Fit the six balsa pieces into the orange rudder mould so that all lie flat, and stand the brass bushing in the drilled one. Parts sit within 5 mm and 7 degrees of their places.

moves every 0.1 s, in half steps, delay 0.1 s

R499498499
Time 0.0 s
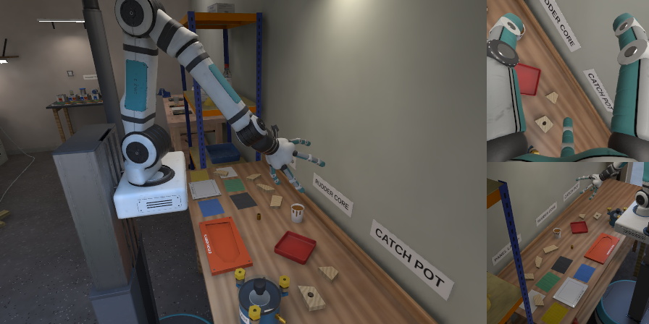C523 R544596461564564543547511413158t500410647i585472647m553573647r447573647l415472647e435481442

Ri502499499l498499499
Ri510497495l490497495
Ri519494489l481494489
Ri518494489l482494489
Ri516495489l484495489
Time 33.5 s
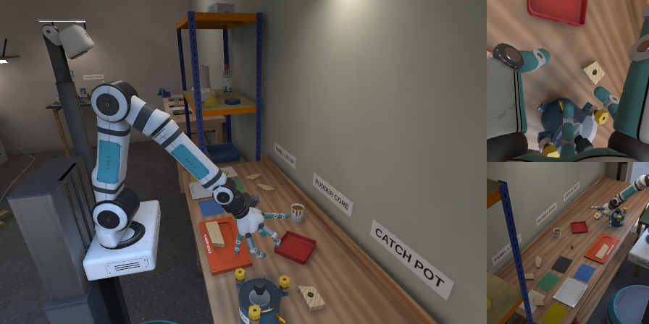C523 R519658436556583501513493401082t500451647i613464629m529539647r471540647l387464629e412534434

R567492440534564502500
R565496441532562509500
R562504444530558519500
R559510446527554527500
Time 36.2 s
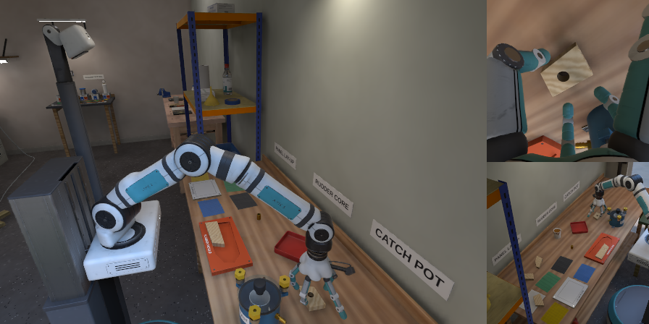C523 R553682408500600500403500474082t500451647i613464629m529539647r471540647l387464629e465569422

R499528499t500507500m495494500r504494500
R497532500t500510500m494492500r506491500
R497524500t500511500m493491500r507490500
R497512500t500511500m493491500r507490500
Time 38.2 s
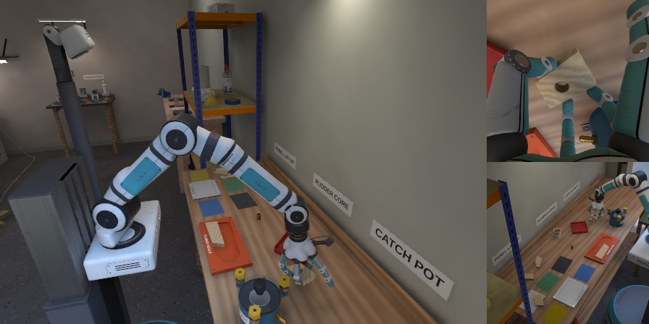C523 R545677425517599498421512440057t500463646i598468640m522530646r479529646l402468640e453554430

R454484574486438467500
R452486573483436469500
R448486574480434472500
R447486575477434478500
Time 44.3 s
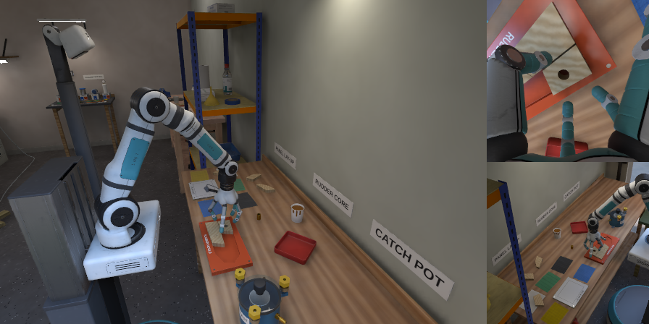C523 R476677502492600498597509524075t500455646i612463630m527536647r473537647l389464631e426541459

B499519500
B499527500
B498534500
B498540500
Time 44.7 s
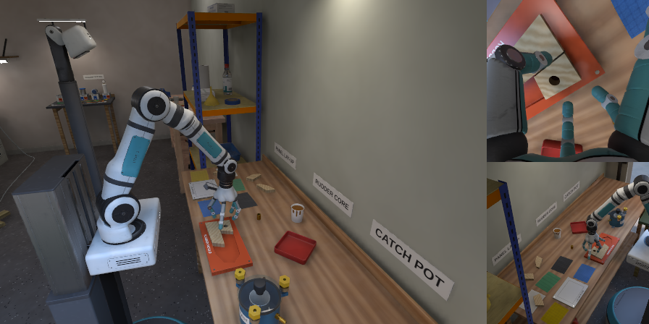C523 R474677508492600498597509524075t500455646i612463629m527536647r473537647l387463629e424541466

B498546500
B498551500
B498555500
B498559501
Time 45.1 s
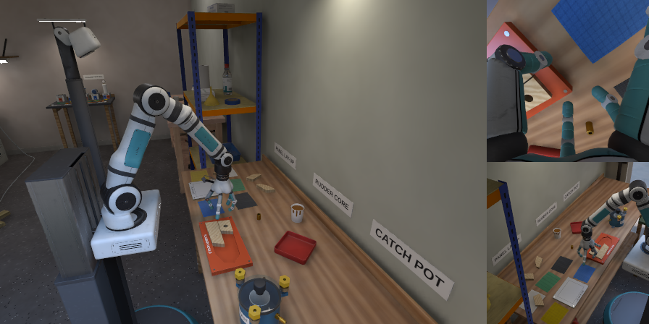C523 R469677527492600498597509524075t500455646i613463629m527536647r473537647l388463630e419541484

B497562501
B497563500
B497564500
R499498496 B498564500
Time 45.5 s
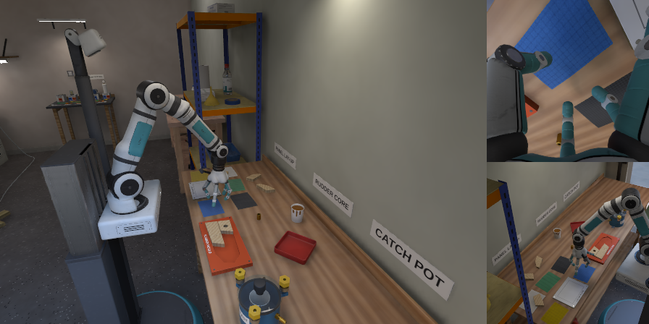C523 R462677552492600498597509524075t500455646i613463629m527536647r473537647l388463630e412541509

B497562500
B497560500
B497557500
B498552500
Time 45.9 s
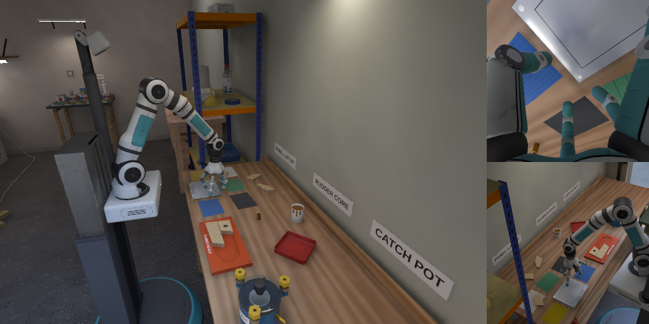C523 R455677578492600498597509524075t500455646i613463629m527536647r473537647l388463630e405541535

B498547500
B499542501
B499536500
B499529500
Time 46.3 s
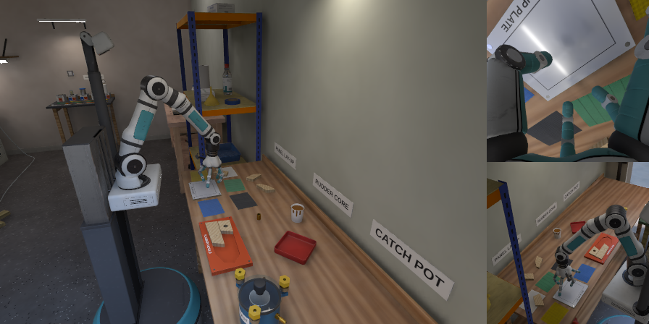C523 R449677598492600498597509524075t500455646i613463629m527536647r473537647l388463630e399541555

B499521500
B499513500
B499506500
hold
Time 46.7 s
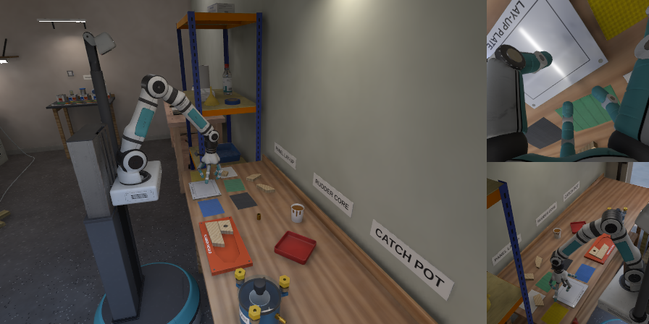C523 R447677607492600498597509524075t500455646i613463629m527536647r473537647l388463630e396541564

hold
hold
hold
R512492495500510497500m499500500r501499500
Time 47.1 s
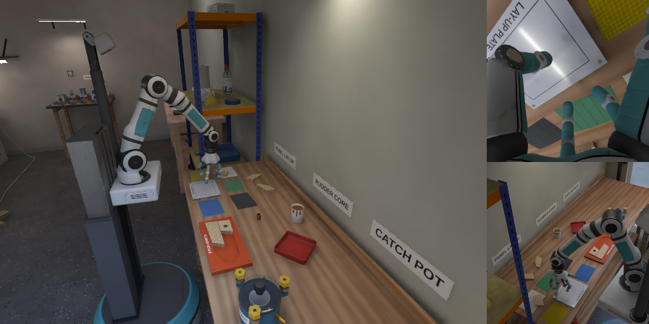C523 R446677607492600498597509524075t500455646i613463629m527536647r473537647l388463630e396541565

R529486490503522494500t500501501
R550486484509538486500
R565492482514552477500t500501500
R566494481520558471500
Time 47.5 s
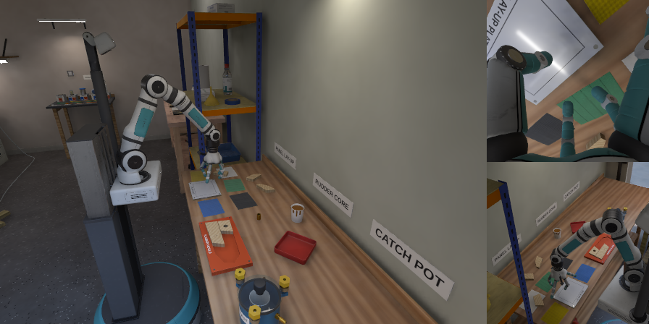C523 R453675606497600502600503509073t500455647i613463629m526536647r474536647l388463630e396541563

R562496482524560467500
R558498480529560469500
R556498485531560472500
R558500483531562478500
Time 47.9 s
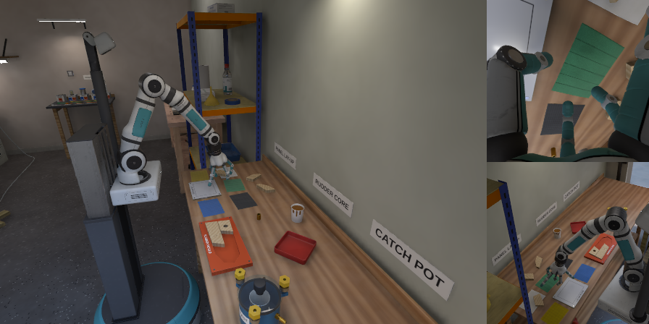C523 R467675603521597515592485465073t500456646i613463629m526536647r474536647l388463630e395539558

R560502483532564485500
R562502482530566494500
R565500482530568503500
R566502484531568507500
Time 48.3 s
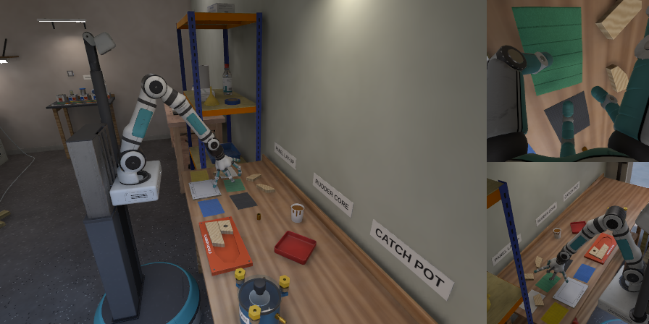C523 R481675601540589521564489424073t500456646i613463629m526536647r474536647l388463630e399540558

R567502482531568507500
R566502481532568509500
R565502482529566511500
R565504482523564520500
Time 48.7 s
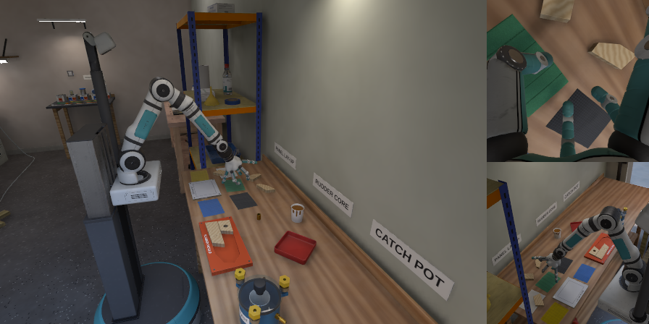C523 R496676598545587519518512402073t500456646i613463629m526536647r474536647l388463630e407544558

R565504485517562528500
R562502485511558536500
R560502486505554539500
R557504486499550538500
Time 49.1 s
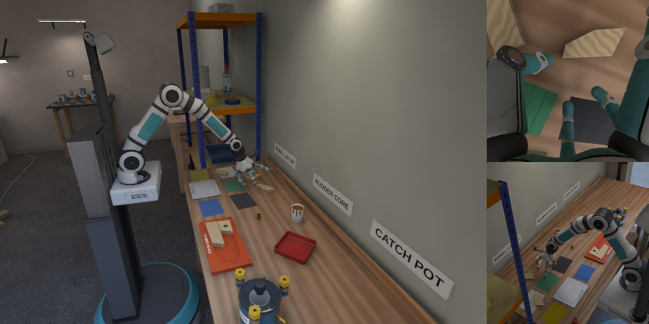C523 R509677595534593512470523407073t500456646i613463629m526536647r474536647l388463630e417551560

R554506489497546538500
R552506489495542534500
R550508487494540527500
R542510489496532517500
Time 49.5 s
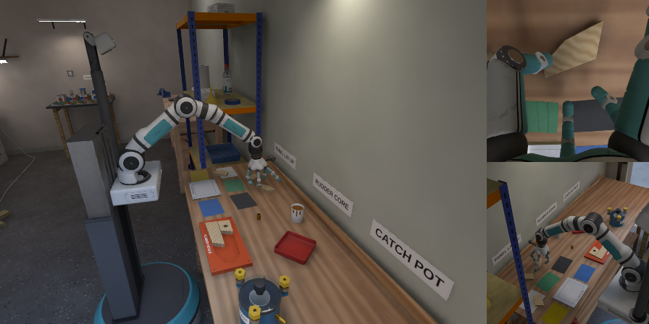C523 R521679592509600503436508424073t500456646i613463629m526536647r474536647l388463630e431565562

R533512492498524510500
R519508494498516504500
R509506495500508500500
R503500497501502499500
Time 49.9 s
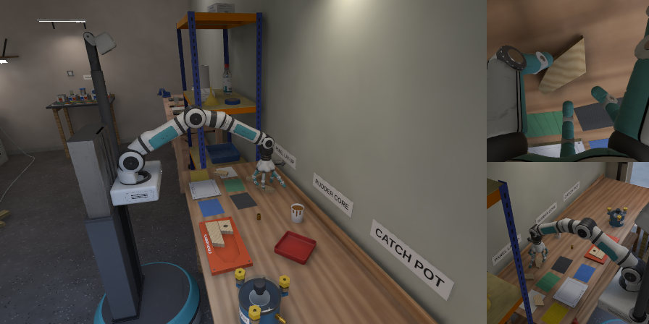C523 R528682591500600499422499438073t500456646i613463629m526536647r474536647l388463630e439577563

hold
R499498499500500500500
hold
R499500499t500501500m499498500r501498500
R500512503t500505500m497495500r503495500
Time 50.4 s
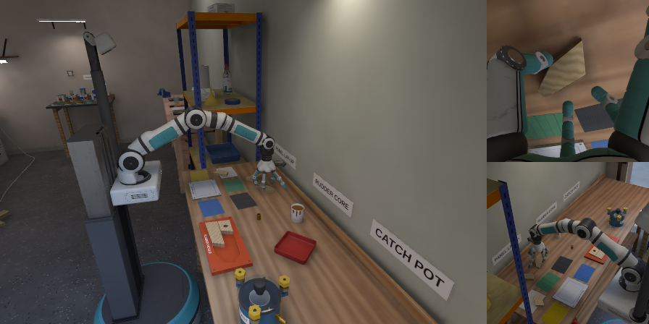C523 R528682591500600500421500439073t500456646i613463629m526536647r474536647l388463630e439578563

R498526507500498500500t500508500m495492500r505493500
R500530506t500511500m494491500r507491500
R500522500t500511500m493490500r507491500
R497512497t500511500m493490500r507490500
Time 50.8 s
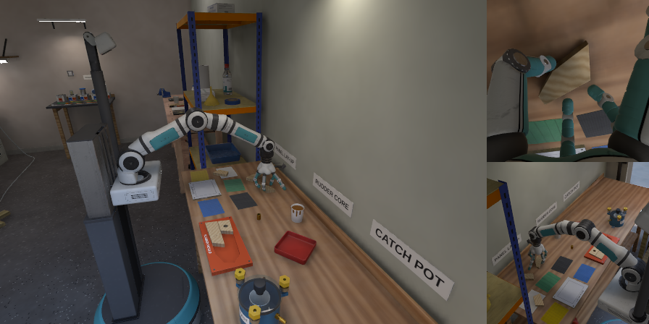C523 R529687592500600499421499438057t500463646i613463629m522530647r478530647l388463630e441581564

Rt500501499m499498499r501498499
Rt500503498i496501503m499498498r501497498l502501502
R499500499t500504497i495502505l504502504
Rt500507498i494502505m498496499r502496499l506502505
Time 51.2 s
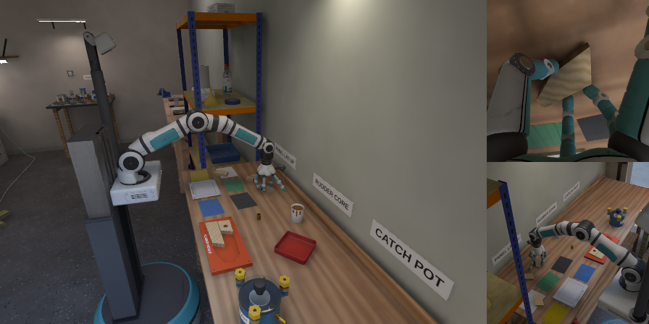C523 R528689592500600500421500438047t500467647i612464630m518526647r482525647l388463630e441581564

Ri494502505m498495499l505502504
Ri494502505r502495499l504501503
Ri494502505l505501503
Ri494502504l505502504
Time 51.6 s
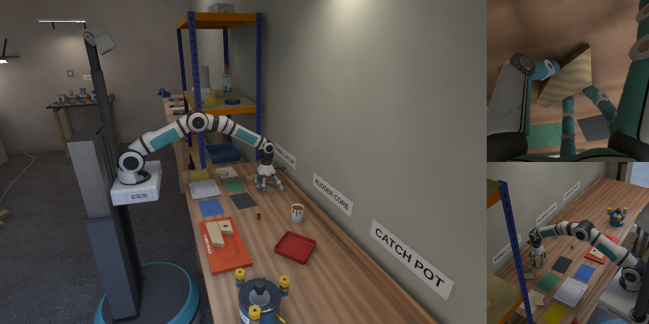C523 R529689592500600500421500438046t500468647i605466636m518525647r482525647l394466635e441581564

Ri496501502l505502504
Rm499495498r501495498l505502503
R499498496i498501501l502501501
hold
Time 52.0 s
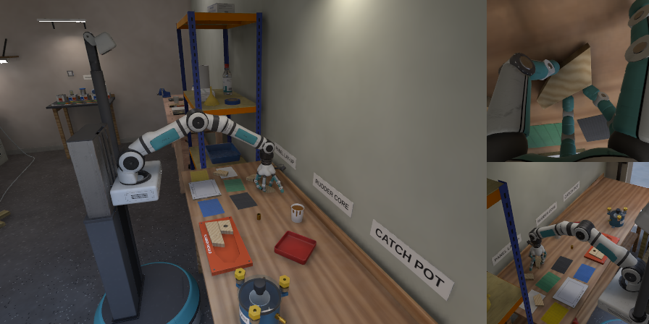C523 R529689592500600500421500438046t500468647i599468640m518525647r483525647l399467639e441581564

Rl501500500
hold
hold
R497480497
R493460490501496499500
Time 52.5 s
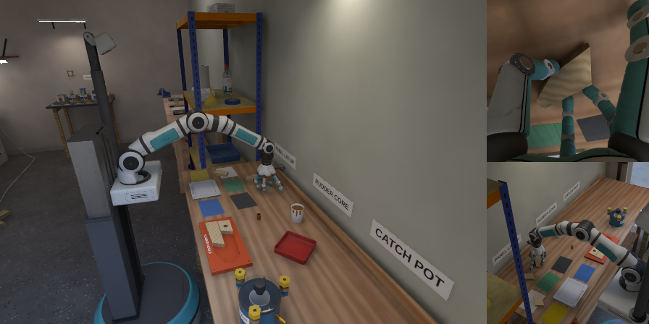C523 R528689592500600500421500438046t500468647i598469640m518525646r482524647l403468640e441581564

R483446464502484493500m500495499r500495499
R472444436502470490500
R466450420502462482500
R461464414500458473500
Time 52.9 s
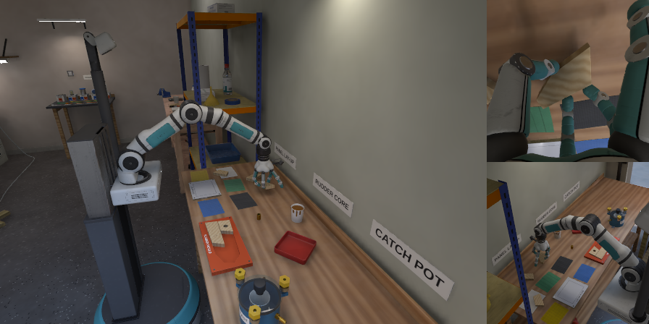C523 R525678583506600501432505427046t500468647i598469640m518525647r482524647l403468640e435570560

R459474413496456469500
R459478413493454466500
R459482410486452464500
R458484409481450464500
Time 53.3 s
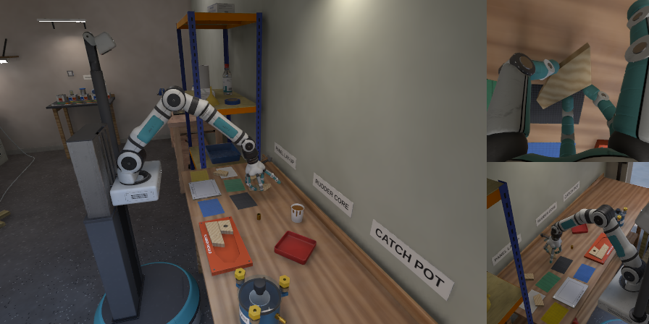C523 R518673564529596504462515409046t500468647i598469640m518525647r482524647l403468640e421552550

R457486410475448466500
R458488409468448470500
R461490409463448480500
R461490409460448488500
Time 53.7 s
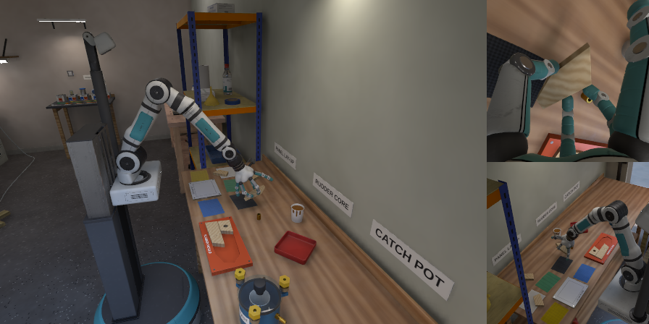C523 R510670545550587501502500400046t500468647i598469640m518525647r482524647l403468640e408543542

R461492406458448498500
R460492404456448505500
R461494403456448510500
R458496403457446512500
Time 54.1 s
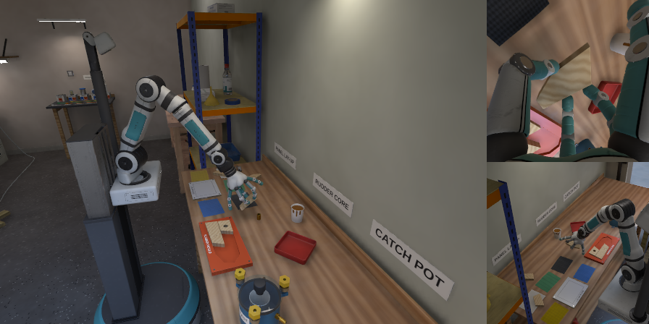C523 R502668526552585494539471412046t500468647i598469640m518525647r482524647l403468640e402540537

R460496402458446513500
R458496403460448515500
R462498410465450521500
R468500416472454525500
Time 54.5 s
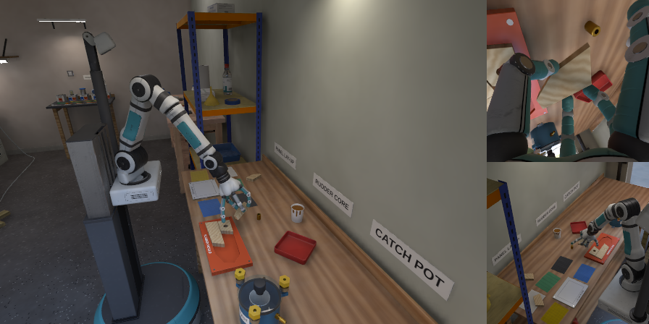C523 R493668506546588488571455446046t500468647i598469640m518525647r482524647l403468640e398538532

R468502416480454532500
R466504412485452537500
R464506409491450541500
R464510406498450542500
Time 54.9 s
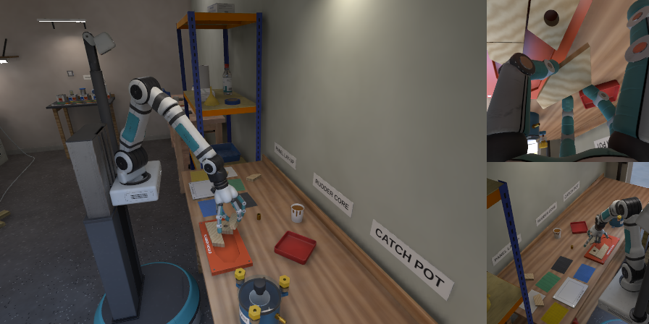C523 R486669487529595489593470481046t500468647i598469640m518525647r482524647l403468640e399540526

R464516403504450540500
R463524402508452536500
R466532415507458526500
R474538438505468514500
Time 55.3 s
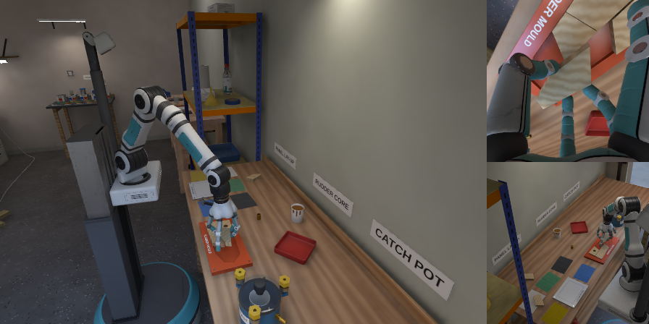C523 R478674467504600499599496516046t500468647i598469640m518525647r482524647l403468640e407547514

R482532465503478506500
R491520484500488503500
R497508497
hold
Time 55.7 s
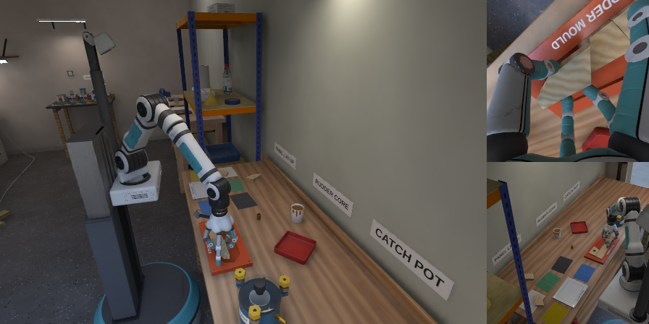C523 R475680460499600501596501530046t500468647i598469640m518525647r482524647l403468640e411553506

R499498501
hold
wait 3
R498498504
hold
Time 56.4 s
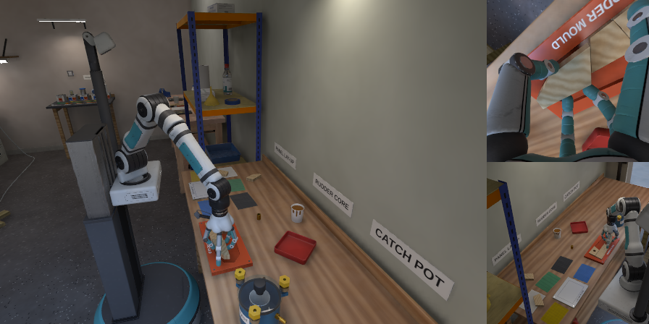C523 R475680460499600500596501529046t500468647i598469640m518525647r482524647l403468640e412553506

hold
hold
R499502501
R500508503500498500500
R500510503
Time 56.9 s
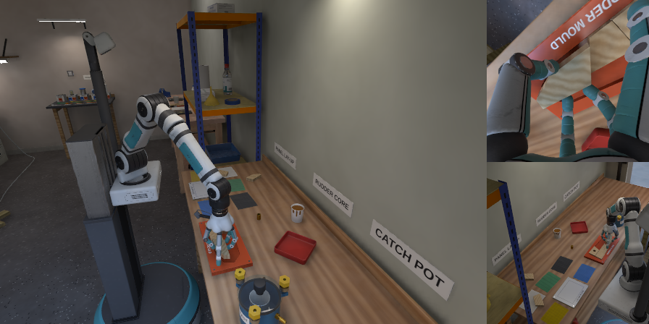C523 R475680460499600500596501529046t500468647i598469640m518525647r482524647l403468640e412553506

R499510501
R497508503
R497510506
R498508504
